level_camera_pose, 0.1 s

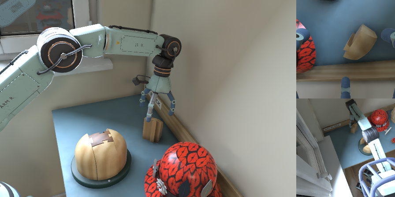R 69 522 658, -9 97 -22, 32 24 92, 120, tips 0 -68 146, 59 34 146, -59 34 147. Base. Camera 685, 5 57 82, 100 -9 0
R517630414491597478532524592120t500500500i500500500m500500500 B500500500

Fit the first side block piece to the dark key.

R517633415491597478532524592106t500513500i489494500m509494499
